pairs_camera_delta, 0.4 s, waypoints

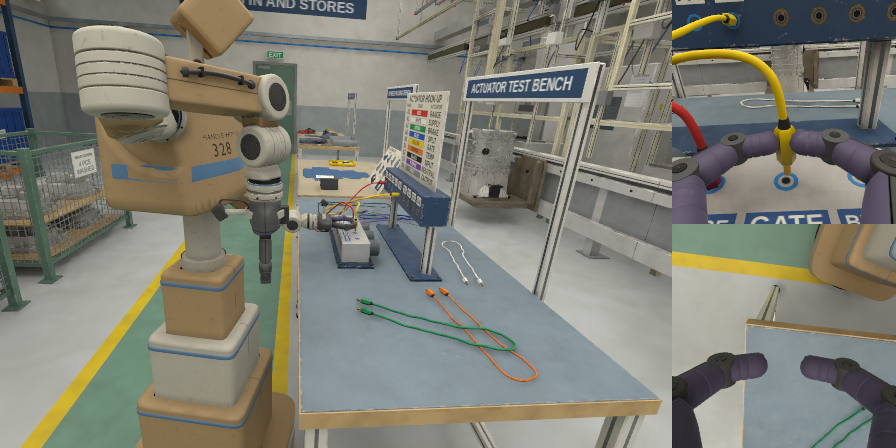R -128 96 673, -5 95 31, -18 -32 93, 22, tips 0 -20 130, 0 19 131. L 77 -4 1362, 99 2 11, 9 33 -94, 7, tips 0 12 130, 0 -11 130. Base. Camera 550, 5 -95 -32

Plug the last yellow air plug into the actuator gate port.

R: position x=+0 y=+0 z=+0 thumb thumb_x=+0 thumb_y=+0 thumb_z=+0 index index_x=+0 index_y=+0 index_z=+0 | L: position x=+0 y=+6 z=+4 rotation rx=+0.5 ry=-0.2 rz=+0.7 grip=-7 thumb thumb_x=+0 thumb_y=-5 thumb_z=-3 index index_x=+0 index_y=+8 index_z=-4 | base forward=+0 left=+0 turn_left=+0.0
